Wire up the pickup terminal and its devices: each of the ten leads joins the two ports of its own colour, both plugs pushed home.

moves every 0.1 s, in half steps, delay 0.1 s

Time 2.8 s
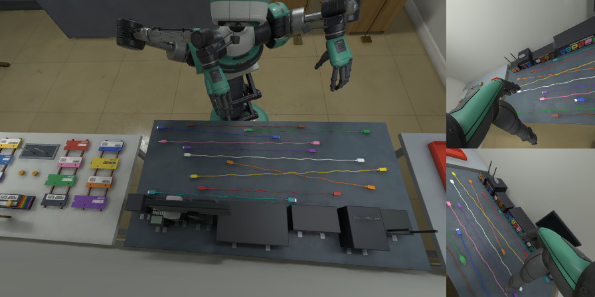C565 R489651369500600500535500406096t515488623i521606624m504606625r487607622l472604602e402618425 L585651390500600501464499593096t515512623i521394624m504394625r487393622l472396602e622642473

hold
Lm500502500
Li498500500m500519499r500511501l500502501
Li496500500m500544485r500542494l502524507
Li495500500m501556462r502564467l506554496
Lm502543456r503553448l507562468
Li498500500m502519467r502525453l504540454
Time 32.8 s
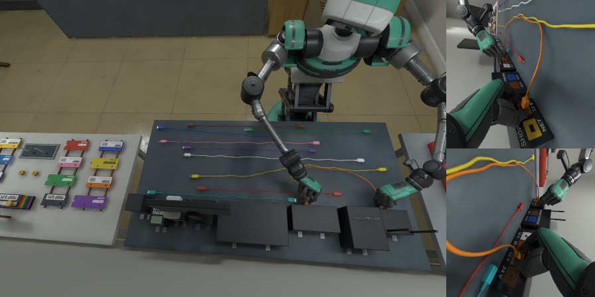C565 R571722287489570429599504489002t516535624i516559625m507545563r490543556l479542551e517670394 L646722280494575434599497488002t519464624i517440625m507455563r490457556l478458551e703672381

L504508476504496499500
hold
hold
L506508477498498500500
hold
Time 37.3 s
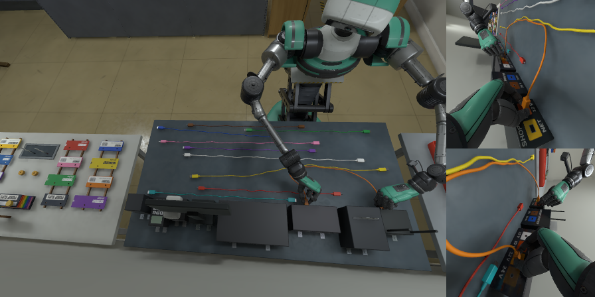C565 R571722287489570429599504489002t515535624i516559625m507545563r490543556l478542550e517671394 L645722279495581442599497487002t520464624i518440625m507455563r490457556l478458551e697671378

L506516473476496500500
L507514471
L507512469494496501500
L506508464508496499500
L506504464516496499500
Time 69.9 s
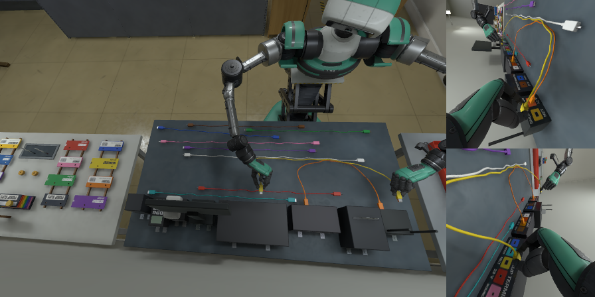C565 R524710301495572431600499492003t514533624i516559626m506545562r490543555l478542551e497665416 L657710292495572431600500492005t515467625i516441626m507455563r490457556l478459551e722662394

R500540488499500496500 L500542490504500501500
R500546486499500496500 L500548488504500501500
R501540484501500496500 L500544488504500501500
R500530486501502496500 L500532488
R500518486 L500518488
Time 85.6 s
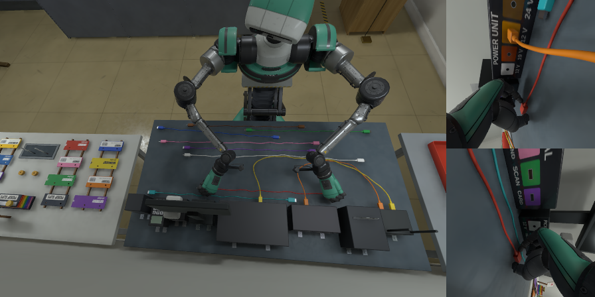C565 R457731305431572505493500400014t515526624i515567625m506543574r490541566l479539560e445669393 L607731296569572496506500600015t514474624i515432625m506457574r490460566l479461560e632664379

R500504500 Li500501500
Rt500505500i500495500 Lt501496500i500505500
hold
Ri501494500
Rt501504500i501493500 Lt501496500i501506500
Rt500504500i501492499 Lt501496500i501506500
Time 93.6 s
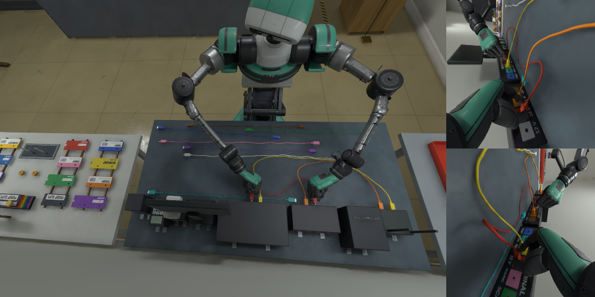C565 R514722295494569428600500491004t515534624i515560626m507545563r489543556l478542551e444663393 L581723290496573432600501495004t515467624i516440626m507455563r490457556l478458551e648666390

R501500496 L499498496
R501498494 L499498494t502493498
R499498494 L499498492
R499498494 L499500494
R499500494 L501500494
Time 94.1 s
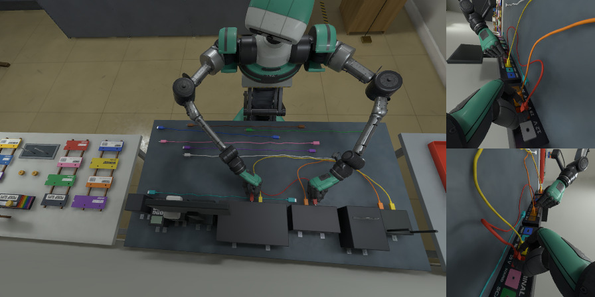C565 R514722293494569428600500491004t515534624i515560626m507545563r489543556l478542551e445664393 L581723289496573432600501495005t516467624i516441626m507455563r490457556l478458551e647666389

R499500494
Rt500510497i501490497 Li501508497
Rt500512496i502488496 Lt500490497i501510496
Rt500514495i502486495m500500499 Lt500488497i501512496
Rt501515495i503485495 Lt501486496i502513496
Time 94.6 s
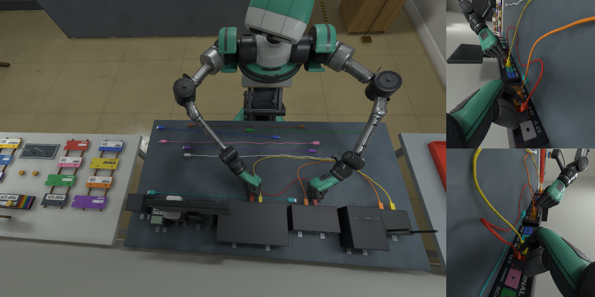C565 R514722293494569428600500491003t516534624i515560626m507545563r489543556l478542551e445665393 L581723288496573432600501495004t516467624i516441625m507455563r490457556l478458551e646667388

Rt501517494i503483494 Lt501485495i503514495
Lt501484494i503517494l500500499
Rt501521492i503479492 L501500496t501481493i503520492
R497500493500500502500t502530487i505470486 L501500492500500498500t502472488i505529486
R496502489501500504500t503531486i506469485 L504502488501500494500t502471487i505530485
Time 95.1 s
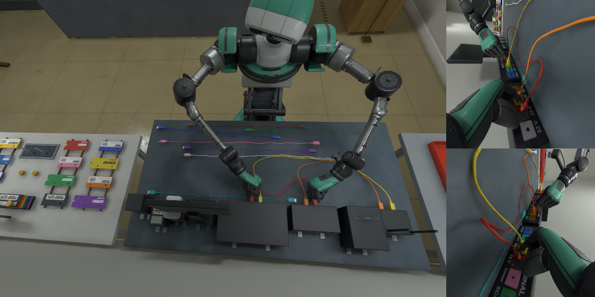C565 R514722293494569428600500491002t516535624i516560626m507545563r489543556l478542551e445665393 L581723288496573432600501495003t517466624i516441625m507455563r490457556l478458551e646667388

R494502485505500507500t503531485 L504502487503500492500t502470487i506530485
R493500483509500506500 L505500483507500493500
R493498481514502502500 L505498481513498496500
R493498481516502501500 L505496483514498498500
R492504485502502502500t503529486i507468484 L505502485500498498500
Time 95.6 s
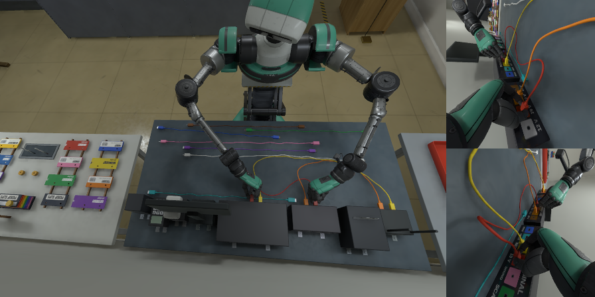C565 R513722292492574433600504492001t516536624i516560626m507545563r489543556l478542551e448665391 L581722287499578437600497494003t517465624i516441625m507455563r490457556l478458551e643665386

R492510487484502501500 L504510487484498499500
R492512487477502502500 L506514489478498500500
R492510487482502501500 L506512487482500501500
R492506485494502501500 L507506485494500501500
R493504483504502501500e507498497 L507502485504498499500
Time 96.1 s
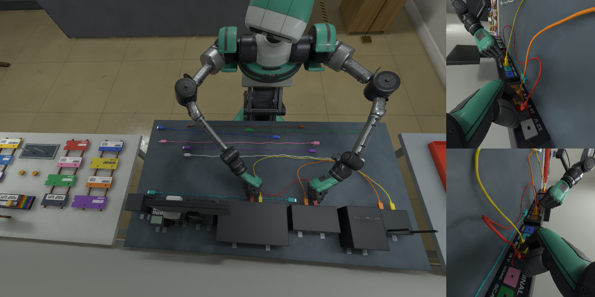C565 R513722292491567426600504492001t516536623i515560626m507545563r489543556l478542551e447665391 L581723287498571429600496494003t517465624i516441625m507455563r490457556l478458551e645667387

Re507498497 L505500485
L505500485
R490504484 L505502485500498500500
hold
Rt501529486
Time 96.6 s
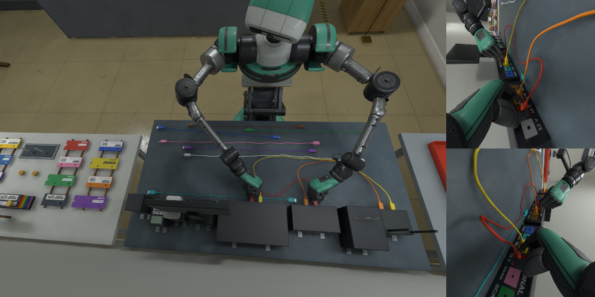C565 R513722292491569428600504492001t517536623i515560626m507545563r489543556l478542551e448664391 L581723287499573432600496494003t517465624i516441625m507455563r490457556l478458551e644666387

hold
R492502485502502500500 L505502485500498500500
R491498482510502500500 L505500483508498499500
R491496480516502499500 L505498481516498499500t501471487m500500499
R491498480512502498500
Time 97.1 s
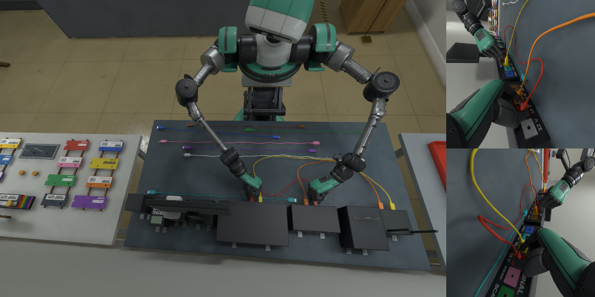C565 R513722292492572432600504492001t516536623i515560626m507545563r489543556l478542551e448665391 L581722287499576435600496494003t517465624i516441625m507455563r490457556l478458551e643666386

R491504482502502500500
R490508484488502502500 L506506487490498500500
R490510484479502503500 L506510487480498501500e514504510
R490512484482502501500 L506510487480498501500
R491510482488502500500 L504508487488498500500
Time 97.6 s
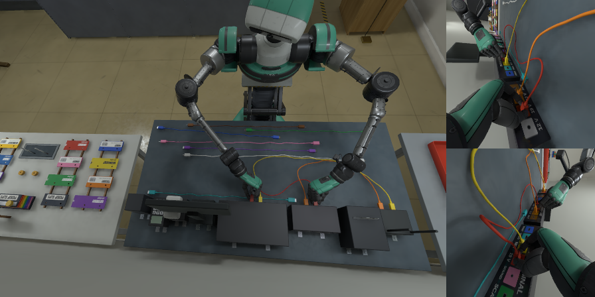C565 R513722291492569428600504492001t516536623i515560626m507545563r489543556l478542551e448665391 L581723286499573432600497495003t516465624i516441625m507455562r490457556l478458551e643666386

R491506482496502501500 L504506487498498500500
R491502482504502501500 L504502487504498499500
R493502483t503529487i506467484
Re505496497
L506502487500500500500
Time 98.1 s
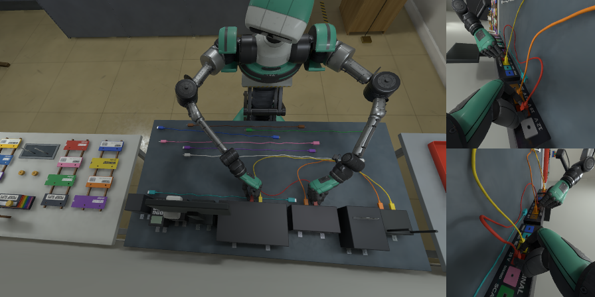C565 R513722291492569428600504492001t516536623i516560626m507545563r489543556l478542551e448665391 L581723286499573431600496495002t516465624i516441625m507455562r490457556l478458551e644666386

hold
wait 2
R492504487 L505504485
hold
R492504485
hold
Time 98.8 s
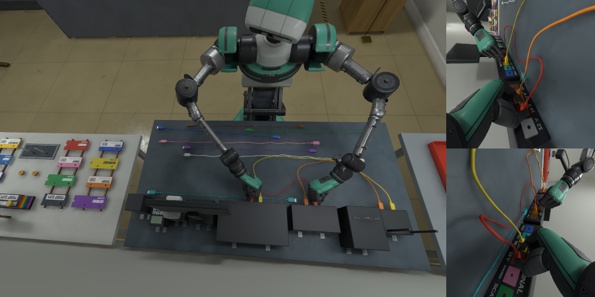C565 R513722290492569428600504492001t516536623i517560626m507545563r489543556l478542551e448664391 L581723286498573432600497494002t516465624i516441625m507455562r490457556l478458551e644667386

Rt502522491i503474489 Lt500478491i504524489
R492504487t501508497i501491497 L504502487t500492498i501509498
R494504489t500499500i499500500 L504502488t500501500i500499500
R497504493i499501500 L503502492t500501500
R498502498t499498500i499501500 L501500496t499502500i499499500
R502500502t499497500i500501499 L500500502t500503500i500499499
R501496506t499494500i499504499m500500502r500499501l500499501 L499498506t499505500i499497499m500500502r500501501l500501501
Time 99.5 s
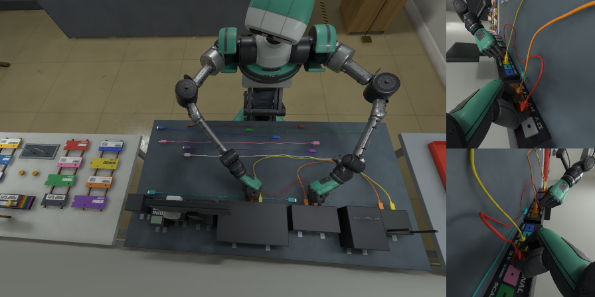C565 R513722290491569428600504492005t517534623i517564627m507545563r489543556l478542551e448664391 L581723285499573432600496495006t516467624i516438626m507455562r490457556l478458551e644666386

Rm500499506r500500503 Li499497499m500503504r500500503
Rt499496501i499503499m500498507r500499504l500499503 L497498504i499496500m500500505r500501504l500501504
R501496504i498502500m499499507l501498506 L499496506m500502505r500503504
R502490511m500498504r501497504 L500490510m500500507r500502506l501501506
R503478521i499502500m500499503r501498504l500500503 L503478519
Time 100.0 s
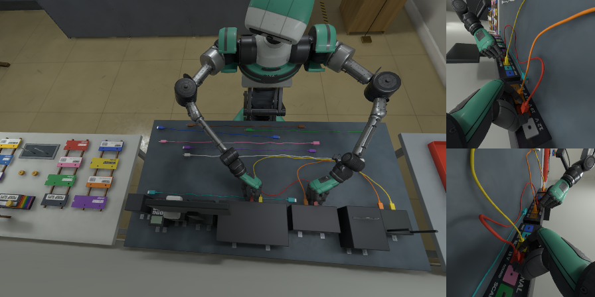C565 R513721291491569428600504491011t516528624i515566625m506543570r490542560l478540556e447663391 L581722286499573431600496495012t516472624i515433625m507457568r490459561l478460554e644666387

R501468531t499498500i500501500m500500502l501500502 L501466529t499502500i500499500r500500504l501501504
R502456539r500500502 L501456541m499500502e528464527
R503454545m500501501r500500503l501499502 L502452547i500501500m499499502r500500502
R502460539i500499500m500501501r500500502e480466521 L501458541i500501500r500500501
R501472529i500499500m500501501 L501472529m500499501l500500501
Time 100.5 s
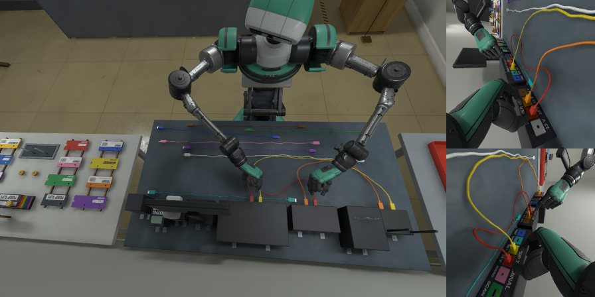C565 R514712300491568428600504491014t515526624i515568625m507543573r490540565l479539559e442656396 L582713295499573431600496495014t515473624i515432625m506457573r490460566l479461559e650659392

R500486514m500501501 L502488512
R499496504 L501496504
hold
hold
L500500500 B500499500
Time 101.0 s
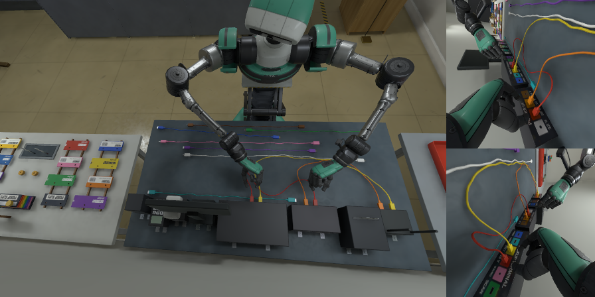C565 R514710302491569428600504491014t515526624i515567625m507543574r491540566l479539560e440653398 L582710298499573431600496495014t515473624i515432625m506457574r490460566l478461560e653657395

B498493500
B496480500
B493466500
B490456500
B489450500
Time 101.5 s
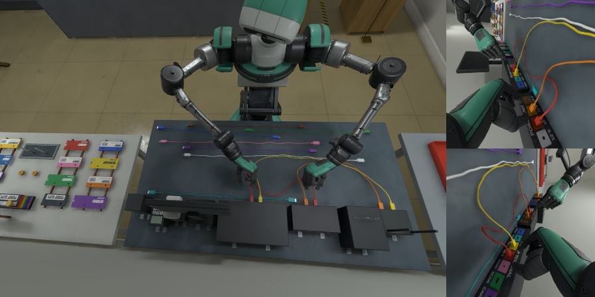C565 R506710305491569428600504491014t515526624i515567625m507543574r491540566l479539560e434653400 L573711300499573432600497495014t515473624i515432625m506457574r490460566l478461560e646657397

B489450500
B490455500
B492465500
B495478500
hold
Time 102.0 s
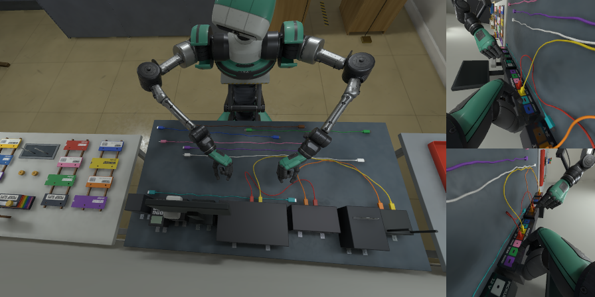C565 R482710312491569428600503491014t515526624i515567625m507543574r491540566l479539560e410653407 L550710307499573431600496495014t515473624i515432625m506457574r490460566l478461560e623657404

hold
hold
hold
hold
hold
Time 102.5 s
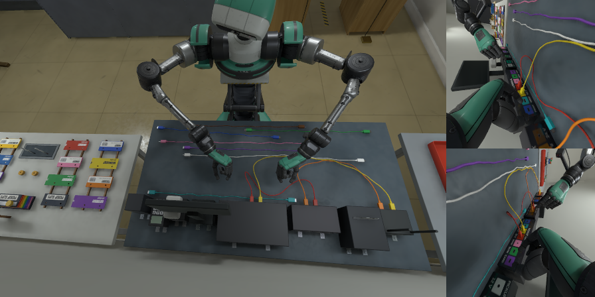C565 R482710312491569428600504491014t515526624i515567625m507543574r491540566l479539560e409653407 L550710307499573431600496495014t515473624i515432625m506457574r490460566l478461560e621657404

hold
hold
hold
hold
R488498500500504500500 L500500500500496500500
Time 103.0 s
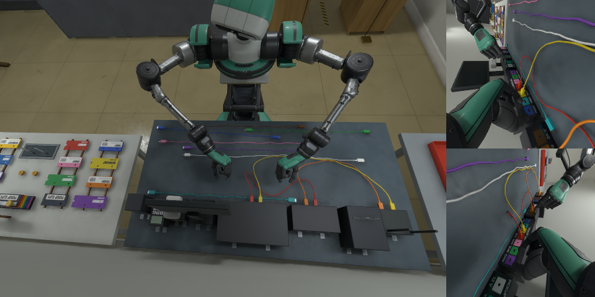C565 R482710312491569428600504491014t515526624i515567625m507543574r491540566l479539560e408653407 L550710307499573431600496495014t515473624i515432625m506457574r490460566l478461560e621657404

R474498500500510500500 L500502498500490500500
R454500497500518500500 L503504494500482500500
R436500496500526498500 L503504492500476500500
R416498494500532498500 L506506491500468500500
R404498494500536498500 L506506489498464502500e487474494
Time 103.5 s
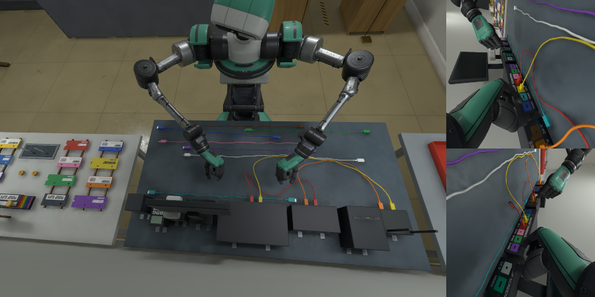C565 R471710311481569430597503477014t515526624i515567625m507543574r491540566l479539560e405653410 L551712306509573432600496509014t515473624i515432625m506457574r490460566l478461560e620654404

R398498493500538498500 L506506487498462502500
R398500491500540498500 L508510487500462502500
R400502492500540498500e480506525 L509508485500460502500
R398504489500540498500 L509508483498460502500
R398506489500540498500 L507506483498460502500
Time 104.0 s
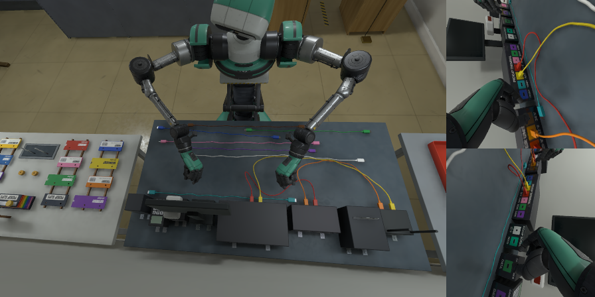C565 R444710310460570441584501445014t515526624i515567625m507543574r491540566l479539560e398656418 L554714302530573438591497542014t515473624i515433625m506457574r490460566l478461560e616652401

R397512487500540500500 L507508481498460502500
R397512487500540500500 L507506479498460502500
R397516485500538498500 L507508479498462500500e464502472
R399514486500538498500 L507508479498462500500
R399516486500538498500e506502491 L509508481498462500500
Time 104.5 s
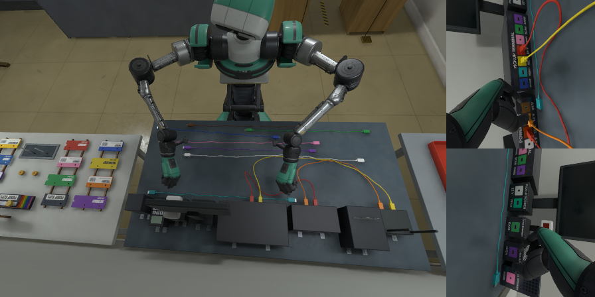C565 R417713307444571458560500420014t515526624i515567625m507543574r491540566l479539560e396659421 L556716298549572451571499570014t515473624i515433625m506457574r490460566l478461560e610655395

R409514487500536500500 L509508483500466502500
R425510488500530500500 L507506485500472502500
R446508493500522500500 L504504488500480500500
R464504496500514500500 L503502492500486500500
R482502499 L503500496
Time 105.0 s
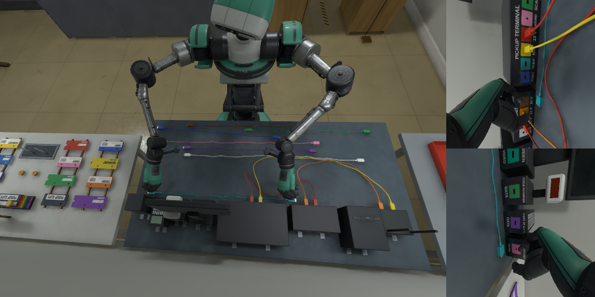C565 R397717305435572475537500407014t515526624i515567625m507543574r491540566l479539560e397660418 L558718294560572465551500586014t515473624i515433625m506457574r490460566l478461560e601657389

hold
hold
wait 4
R502500498
hold
hold
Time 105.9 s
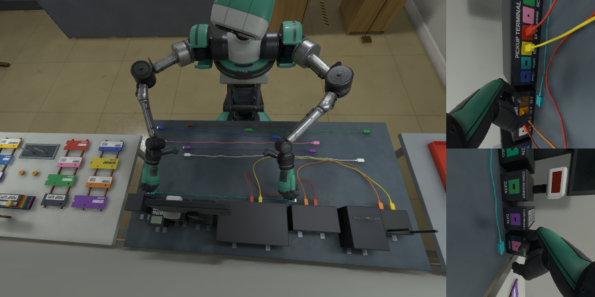C565 R395717305435572476536500407014t515526624i515567625m507543574r491540566l479539560e397661418 L558718294560572466550500587014t515473624i515433625m506457574r490460566l478461560e600657389

hold
R500506498498504500500 L500506498500502500500
R503516496498506500500 L501516496500504500500
R507530493500508500500 L503530492500508500500
R508538491500510500500 L504538490498512500500
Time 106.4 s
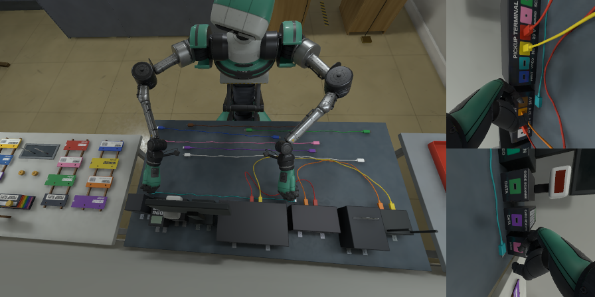C565 R396719304434572477533499406014t515526624i515567625m507543574r491540566l479539560e398661417 L559720293559572464552500586014t515473624i515432625m506457574r490460566l478461560e600658389

R508540491500510500500 L503540492498512500500
R503536494 L503536496500508500500
R502528498500502500500 L500528498
R500520500500502500500 L500520500
R502510502500504500500 L497510504500496500500
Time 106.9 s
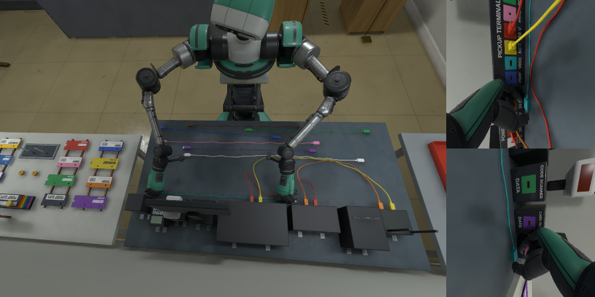C565 R397728302433572481527500404014t515526624i515567625m507543574r491540566l479539560e402666413 L559729291557572460557500582014t515473624i515432625m506457574r490460566l478461560e600662389

R503504507500508500500 L499504508500488500500e489496494
R504502513500514500500e505492495 L495502515500478500500
R503502517500518500500e505494493 L495502519500470500500
R505498517500522500500 L493498521500468500500
R505500519500522500500 L494500521500468500500
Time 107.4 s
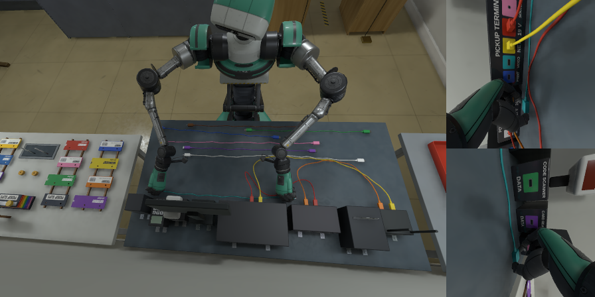C565 R397729305432572488517500401014t515526624i515568625m507544574r491540566l479539560e403665411 L558730295563572470543500590014t515473624i515432625m506456574r490460566l478461560e597662387

R506496513500518500500 L495496517500472500500
R504498511500514500500 L496498513500478498500
R503498505500510500500 L497500506500484498500
R500498500502508500500 L498500500500486500500
R499496494502512500500 L499496494500482500500
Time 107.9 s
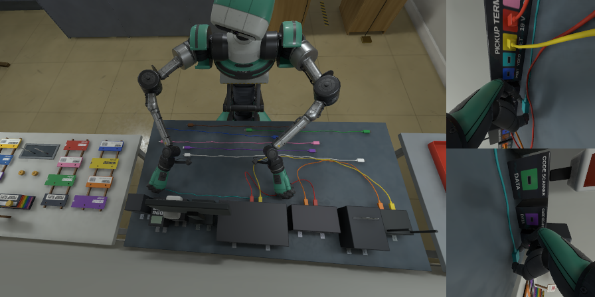C565 R398729308431572497503499400014t515526624i515568625m507544574r491540566l479539560e404666410 L558730299568572483524500597014t515473624i515432625m506456574r490460566l478461560e591664384

R501496492500516500500 L497494491500478500500
R501496492500514500500 L497494493502480500500
R501496496500510500500 L499498496502484500500
L498498498500492500500
hold
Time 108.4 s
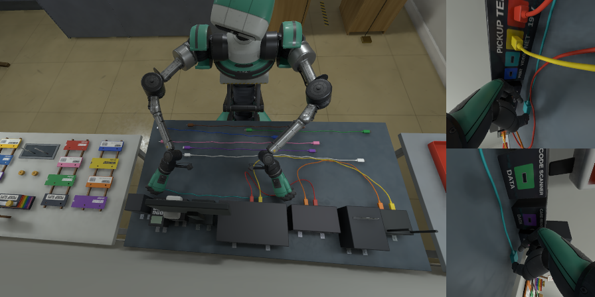C565 R398728307431572505493500400014t515526624i515568625m507544574r491540566l479539560e408666406 L557729297569572495508500600014t515473624i515432625m506456574r490460566l478461560e583666382

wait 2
R500500500
hold
R500500500500502500500 L500498500500498500500
R500500500500504500500 L500500500500492500500
R502500500500508500500 L500502500500486500500
R502502500500512500500 L500504500500480500500
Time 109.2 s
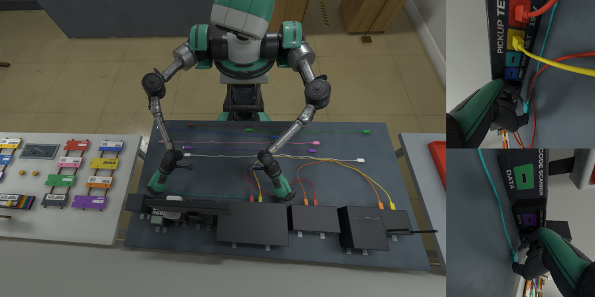C565 R398728307431572506491500400014t515526624i515568625m507544574r491540566l479539560e409667405 L557729297569572496505500600014t515473624i515432625m506456574r490460566l478461560e582666382

R504504501500514500500 L498504498500478500500
R504508503500514500500 L500508498500480500500
R502508502500510500500 L500508500500484500500
R500508500500506500500 L500508500
R500504500 L498506500500496500500
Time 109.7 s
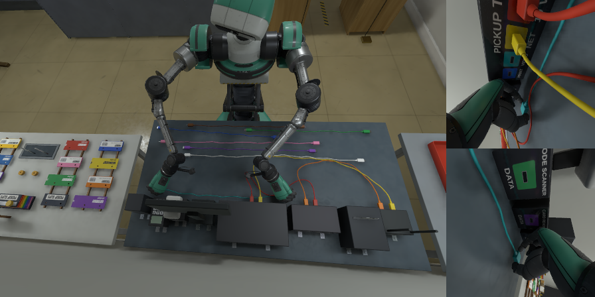C565 R399730307432572513481500402014t515526624i515568625m507544574r491540566l479539560e413668402 L557731297569572508488500599014t515473624i515432625m506456574r490460566l478461560e573670381

hold
Lt501500501
Rt501500500
Rt501505500i501495500 Lt501496500i501505500
R500500500 Lt501495500
Ri501494500 Lt501494500
